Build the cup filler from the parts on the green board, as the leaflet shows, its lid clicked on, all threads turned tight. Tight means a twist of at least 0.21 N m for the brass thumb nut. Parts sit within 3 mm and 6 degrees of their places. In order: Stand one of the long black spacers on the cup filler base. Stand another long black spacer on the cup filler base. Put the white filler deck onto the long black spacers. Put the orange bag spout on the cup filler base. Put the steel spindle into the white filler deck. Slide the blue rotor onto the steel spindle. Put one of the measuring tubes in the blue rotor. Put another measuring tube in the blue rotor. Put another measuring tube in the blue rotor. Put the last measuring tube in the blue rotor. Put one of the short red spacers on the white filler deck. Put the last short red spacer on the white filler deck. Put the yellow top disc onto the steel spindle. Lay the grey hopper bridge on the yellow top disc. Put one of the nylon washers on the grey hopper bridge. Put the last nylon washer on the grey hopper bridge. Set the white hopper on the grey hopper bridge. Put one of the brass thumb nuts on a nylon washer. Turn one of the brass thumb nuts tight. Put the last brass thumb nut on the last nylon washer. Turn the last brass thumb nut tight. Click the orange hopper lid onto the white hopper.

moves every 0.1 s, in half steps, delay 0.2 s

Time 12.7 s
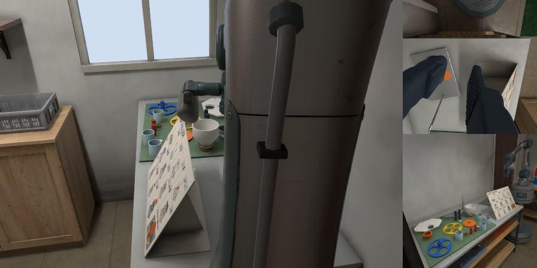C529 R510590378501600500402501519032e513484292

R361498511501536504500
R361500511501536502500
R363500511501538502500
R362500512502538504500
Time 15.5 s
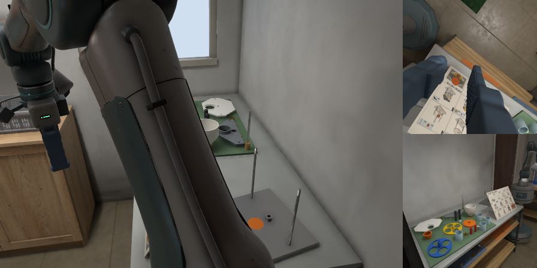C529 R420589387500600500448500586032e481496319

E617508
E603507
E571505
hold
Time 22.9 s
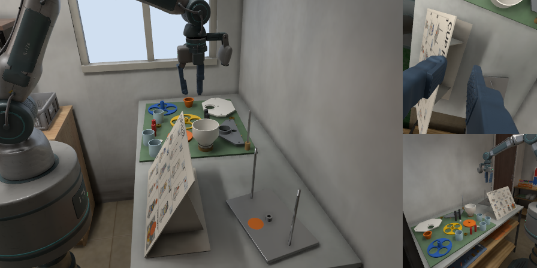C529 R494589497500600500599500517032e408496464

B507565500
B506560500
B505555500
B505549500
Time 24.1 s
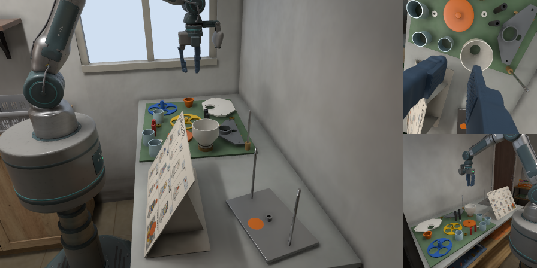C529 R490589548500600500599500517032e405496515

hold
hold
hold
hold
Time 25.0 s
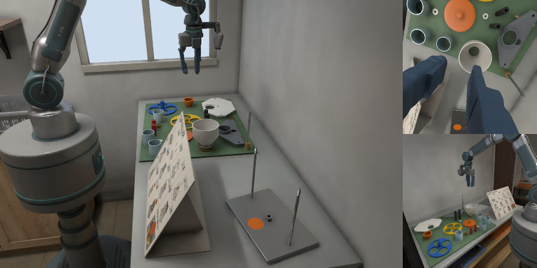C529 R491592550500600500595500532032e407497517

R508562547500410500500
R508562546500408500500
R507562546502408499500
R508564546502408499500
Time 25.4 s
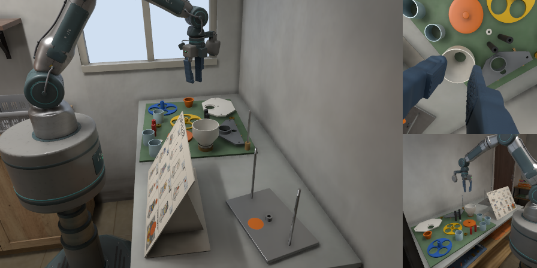C529 R493606559500600499557501582032e414503524

R508562546502408499500
R508564545500408500500
R509562546500408500500
R507562546500408500500
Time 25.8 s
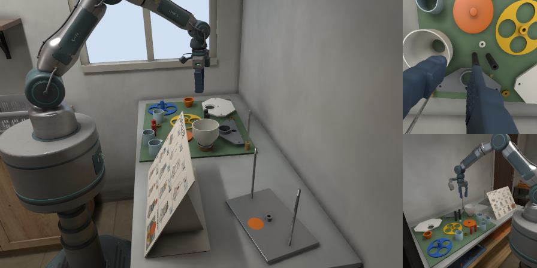C529 R495620569500600500493500600032e421511531

R508562545502410501500
R508562543502410501500
R508558539500416500500
R504544531501434499500
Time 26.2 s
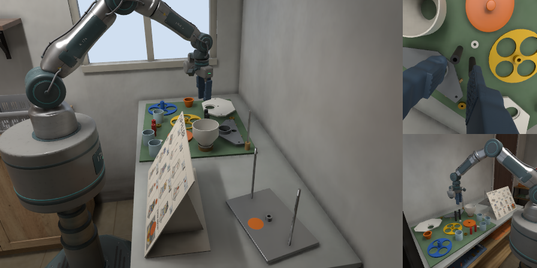C529 R497634580499600500433500574032e427521539

R502526521502456499500
R500510509502480499500
hold
R499498498500500500500
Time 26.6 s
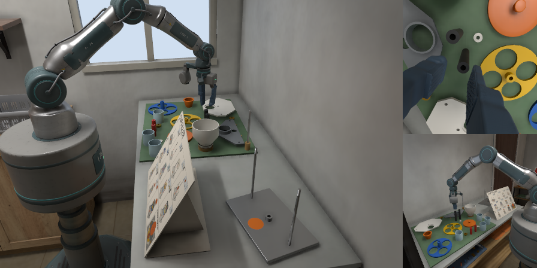C529 R498643586499600500408499539032e430527543

hold
hold
R497496497
hold
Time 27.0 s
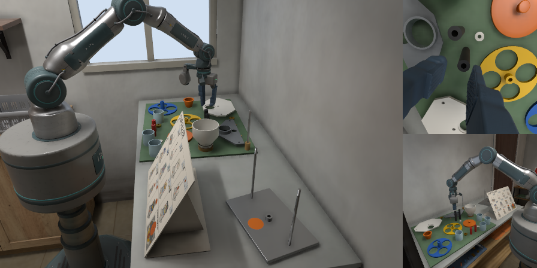C529 R498643586499600500408499538032e430527543

R497502497
R497512497
R495526498
R495540498
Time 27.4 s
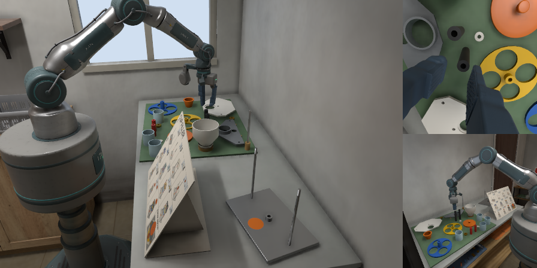C529 R498643586499600500408499539032e430528543

R499540498
R501530497
R503514497
hold
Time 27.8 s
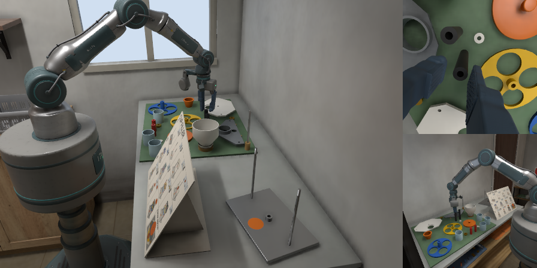C529 R498652586499600500408499539032e432532544

hold
R497496497502500499468
hold
hold
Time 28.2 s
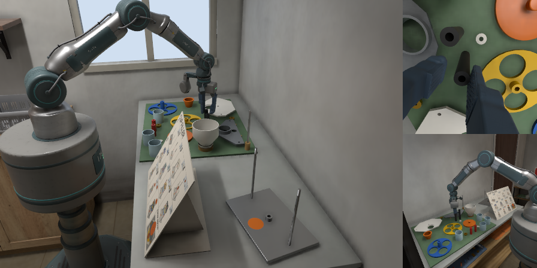C529 R498653586499600500408499539032e433532544

hold
hold
hold
hold
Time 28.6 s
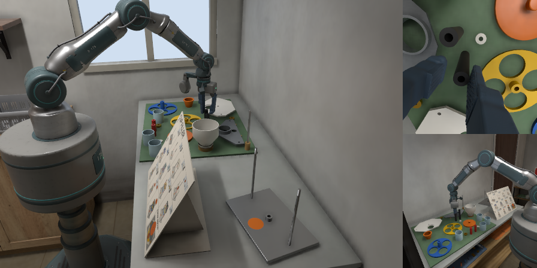C529 R498653586499600500408499539029e433532544

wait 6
R498496496
hold
hold
hold
R499484498
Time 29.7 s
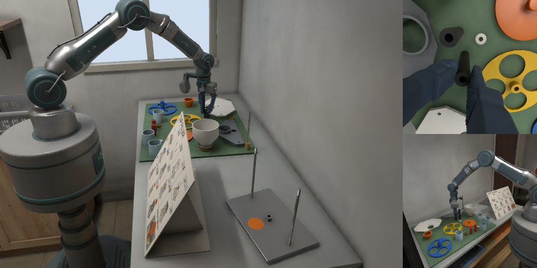C529 R498653586499600501408499539018e433532544

R499466498
R498438496
R498414494
R504390483500502500500
R510376466498506501500
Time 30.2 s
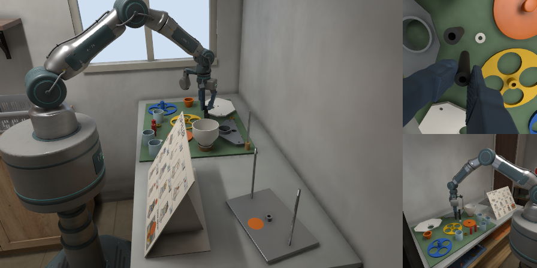C529 R498644585500600501408499539018e429526542

R520378439498512501500
R529392417500518500500
R537410399500520500500
R541424391500522500500
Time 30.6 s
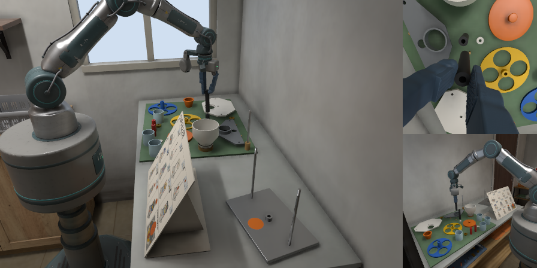C529 R502620577500600500410500544018e425515533

R544434386500524500500
R544438381498524501500
R544442380498524501500
R542444386499524498500
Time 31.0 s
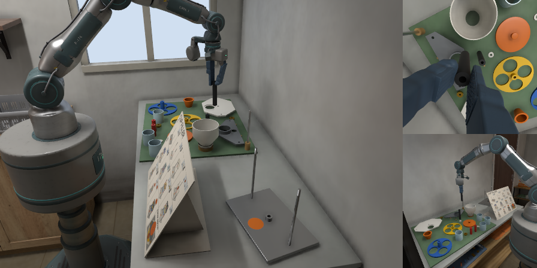C529 R511605554500600501419499558018e425511521

R532456412499518498500
R519470443499512499500
R509486475
hold
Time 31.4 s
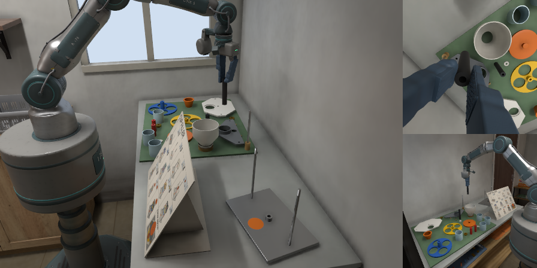C529 R519594533500600501428499570018e427511512

R497498500
hold
hold
hold
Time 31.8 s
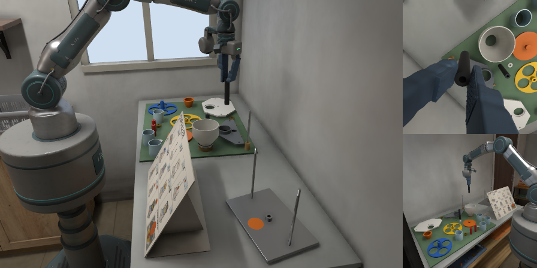C529 R520594531500600501429499571018e428511512

hold
R497498503
hold
R497498500
hold
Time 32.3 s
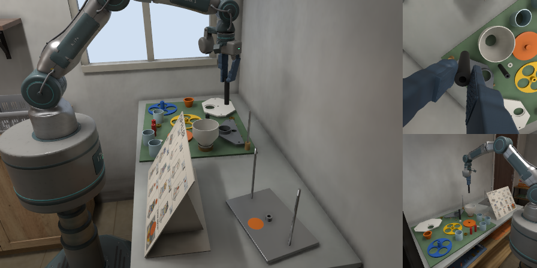C529 R520594532500600501429499571018e428511512

hold
B500497500
B501489500
B503477500
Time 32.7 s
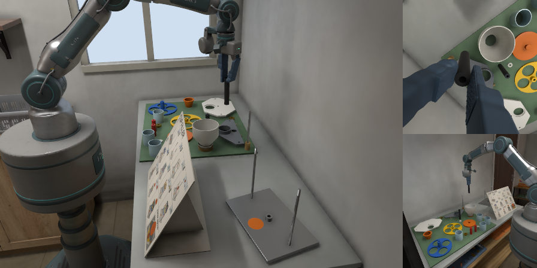C529 R520594531500600501429500571018e428511512

B504465500
B505455500
B505446500
B506440499
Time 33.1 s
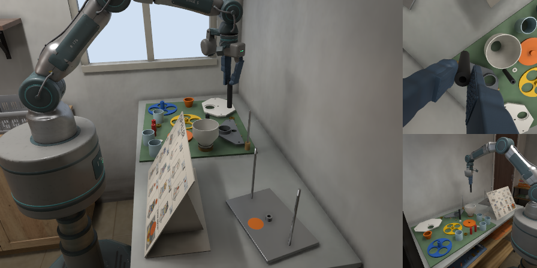C529 R524594518500600501429500571018e432511499

B507435499
B508434499
B507434500
B506437500
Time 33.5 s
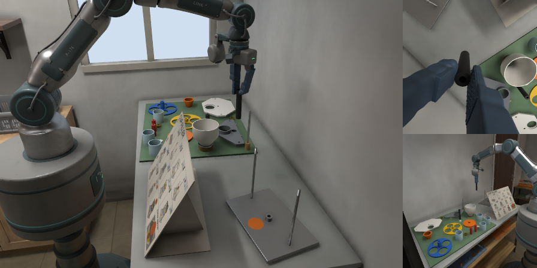C529 R531594492500600501429499571018e439511473

B506443500
B506451499
B504460499
B503470500
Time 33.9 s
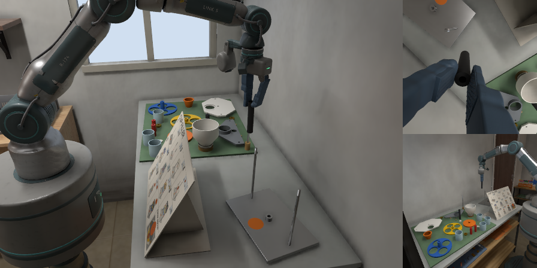C529 R538594468500600501430499571018e445511449

B502483500
hold
hold
hold
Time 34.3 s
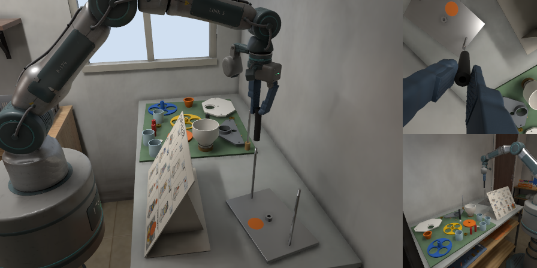C529 R540594460500600501430499571018e448511441

hold
hold
hold
hold
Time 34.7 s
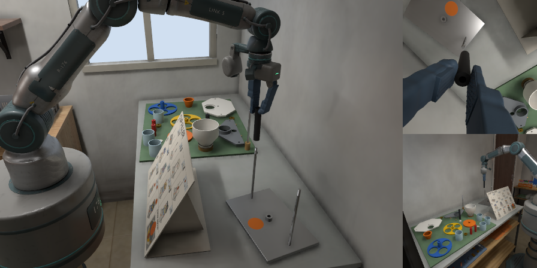C529 R540594460500600501430499571018e448511441

R506494477500504500500
R518492450500510500500
R533488412500518500500
R544486385500524500500
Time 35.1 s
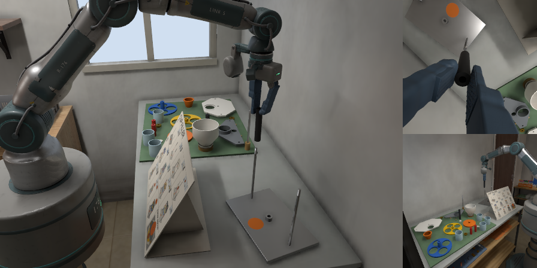C529 R542593456500600501432499573018e449512439

R550484369500526500500
R552484366500528500500
R552488365498528499500
R548498372498526499500
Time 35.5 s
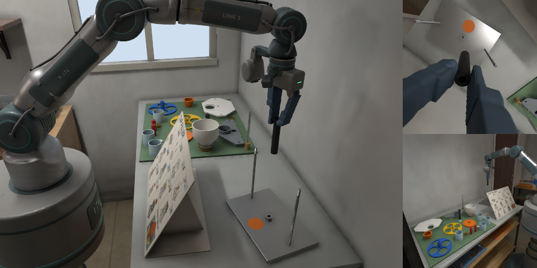C529 R552590430499600502447498585018e457520428

R539522398498522499500
R526544430498516499500
R510536467
R499516491
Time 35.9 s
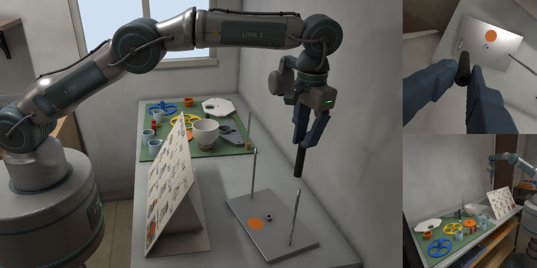C529 R562595408499600502461498592018e467534418

hold
hold
hold
hold
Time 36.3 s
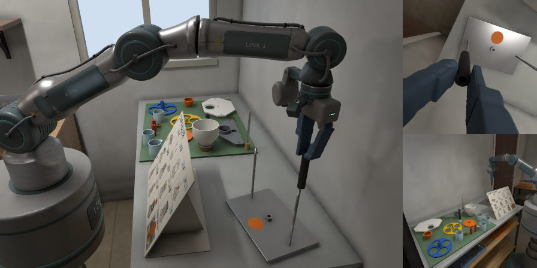C529 R562597406500600501462499592018e467535417

hold
hold
R494496504
hold
hold
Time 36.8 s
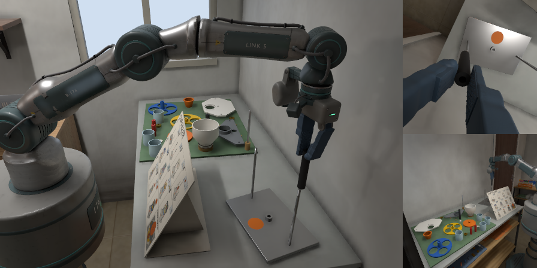C529 R562597406500600501462499592018e467535417

R497498503
hold
hold
R495500502502500501500
R495504502
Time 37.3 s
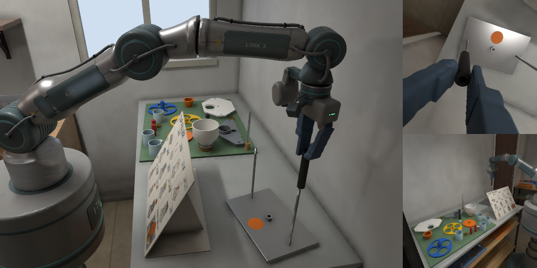C529 R562597407500600501461499592018e467535417

R495506502502500501500
R495506502
R495506502
R496508500
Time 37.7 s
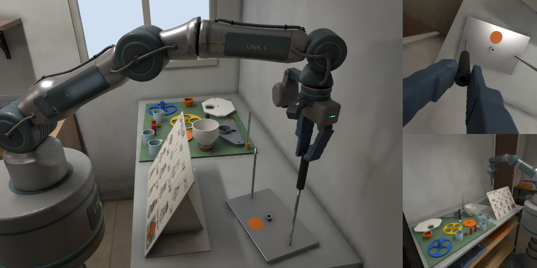C529 R562599407499600502462498592018e467535417

R497508501
R497506503
hold
hold
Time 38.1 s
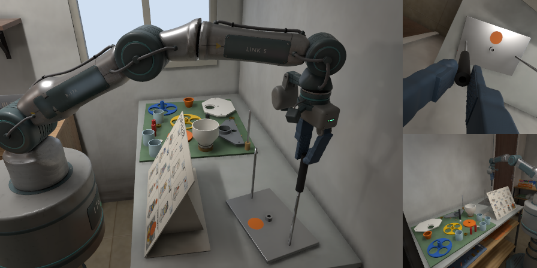C529 R562601407499600502462497592018e467535417

hold
hold
R496510500
R496528500
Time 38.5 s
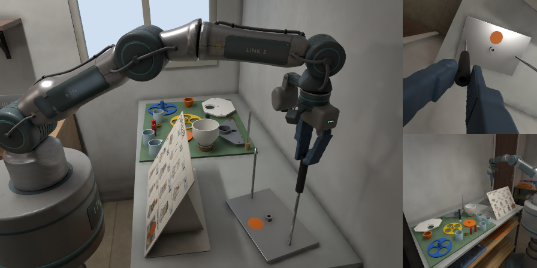C529 R562601407499600502462498592018e467535417

R497550501
R497568503
R497578503
R497578503
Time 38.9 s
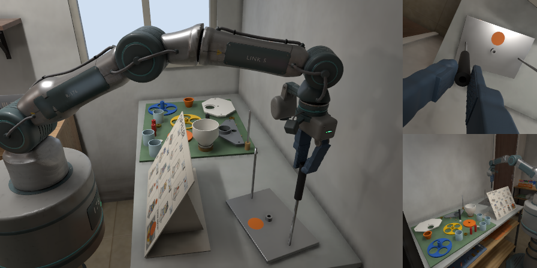C529 R562611407499600502462497592018e468536417

R497578501
R497580501
R497580501
R495580502
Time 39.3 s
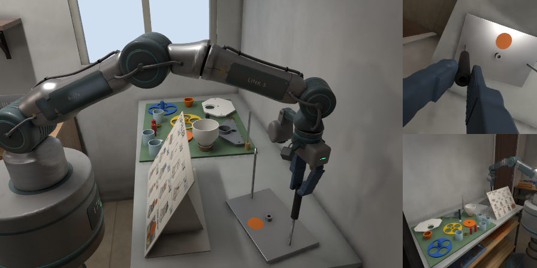C529 R562629407499600502462497592018e470541416

R497576501
R497570501
R497550501
R495530502501500498514
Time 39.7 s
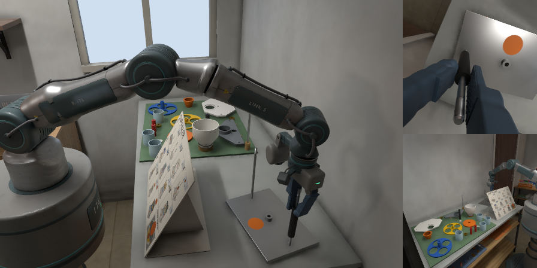C529 R562646407499600502462497592018e473547416

R497510503
R497502501
hold
hold
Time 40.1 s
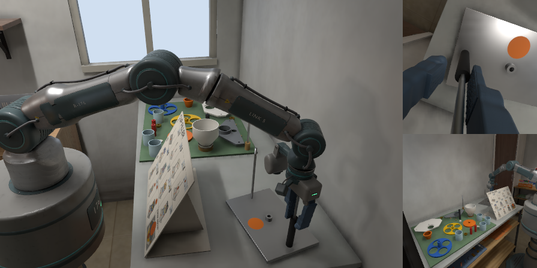C529 R561650407500600503462497592032e474549416

R496496505
R495496507
hold
hold
hold
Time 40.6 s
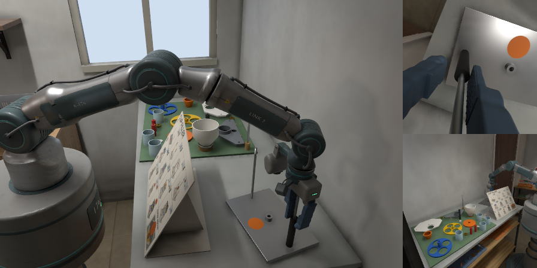C529 R561650407499600503462497592032e474549416

hold
hold
R497496501
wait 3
R497480501
R497458501
R497422501
R497394501
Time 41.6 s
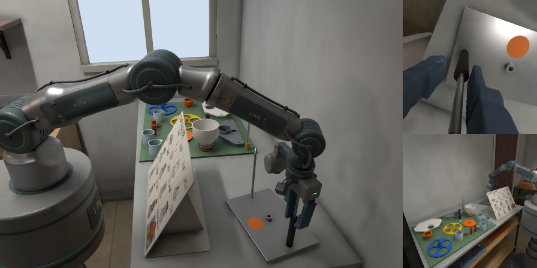C529 R561648407499600503462497592032e473547416

R497378503
R495378507
R487390531
R474408563
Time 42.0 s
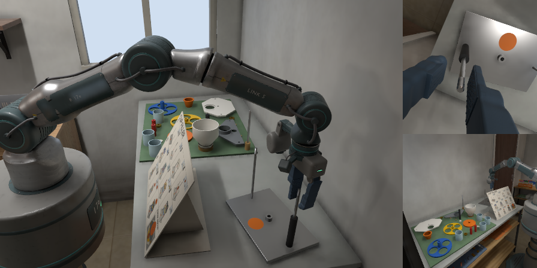C529 R561626407500600503462498592032e469538417

R462446597
R455480618
R454508626499500502500
R455518624
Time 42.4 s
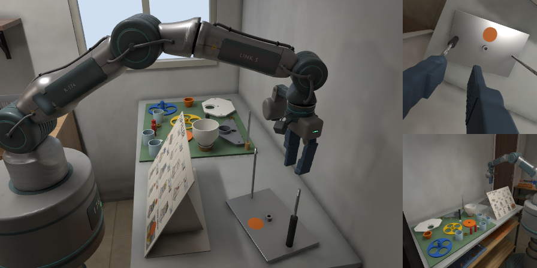C529 R556611422500600502462498592032e462525426

R453524623
R453524623500500500500
R453524623
R453522623
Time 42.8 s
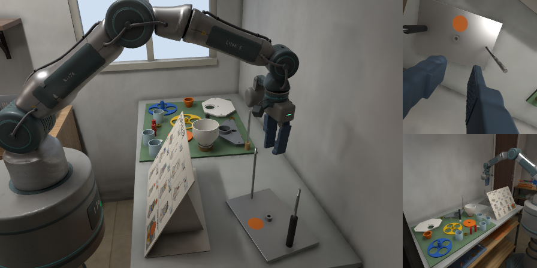C529 R547615448499600501462498592032e456520438

R454524622
R454524622
R454524622
R454522622
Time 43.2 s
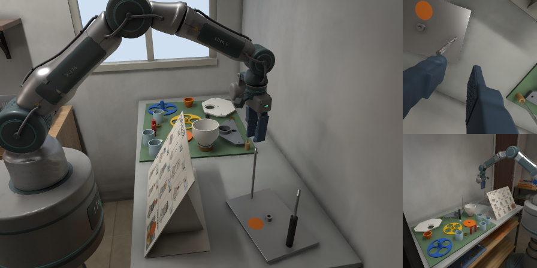C529 R537621474499600501462499592032e453519451

R454524622
R454524622500500500500
R454524620
R455522620
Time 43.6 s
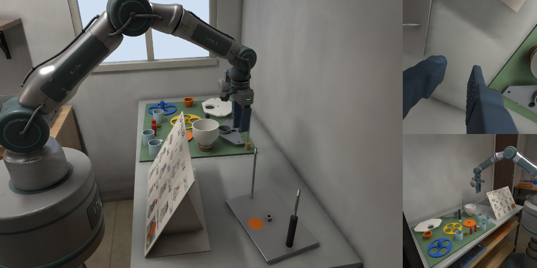C529 R528627500499600500462499592032e450522464

R455522620
R455522620
R456524621
R455524620
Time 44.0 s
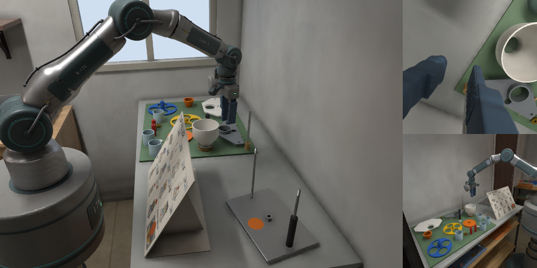C529 R519632526499600500462500592032e447529478

R455524620
R455522620
R455522618
R459520609
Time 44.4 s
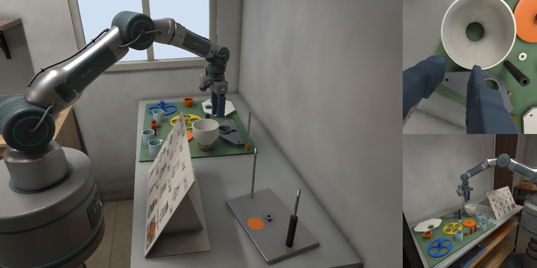C529 R509638552499600500462500592032e445542492

R468516582
R478510554
R488502523501500498500
hold
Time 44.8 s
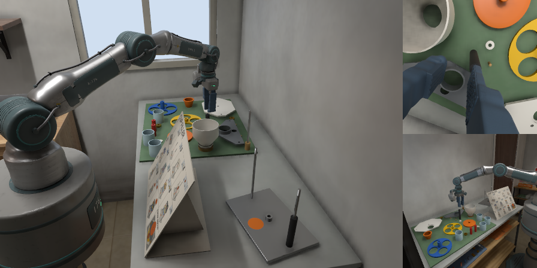C529 R502642573499600499462500592032e442557503

R497496497
hold
hold
hold
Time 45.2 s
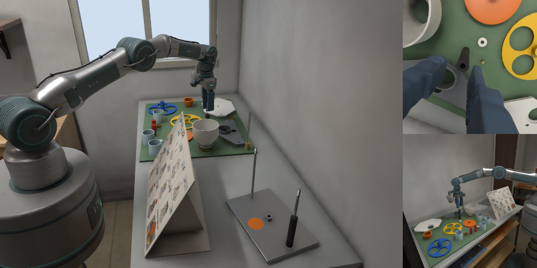C529 R501643575500600499462500592032e442558503

R498498495
R499496493
R499496493
hold
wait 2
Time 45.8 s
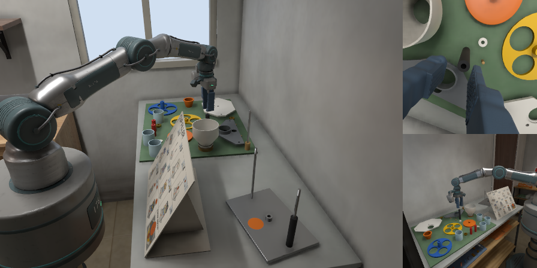C529 R501643575500600499462500592032e442558503

R498506499
R496518498
R496536498
R496542498
R497536497
